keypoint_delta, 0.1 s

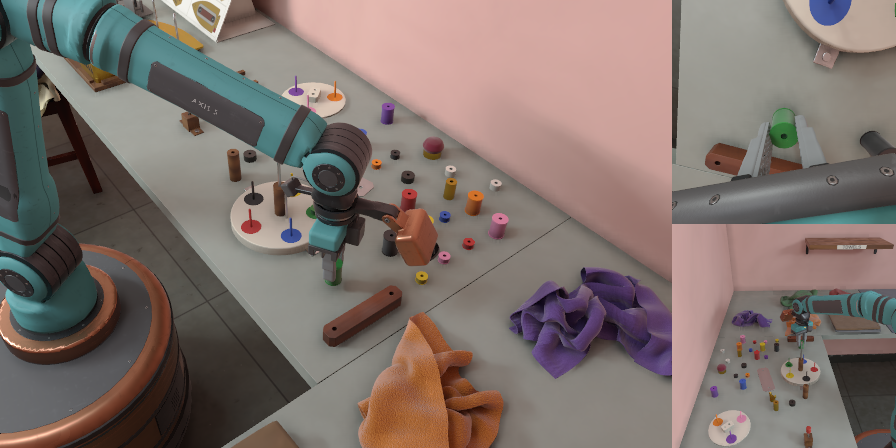R 16 770 710, 0 100 0, 35 0 94, 27. Base. Camera 817, 2 69 73, 100 -3 0

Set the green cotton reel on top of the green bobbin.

R496450522510501525491501475 B500500500
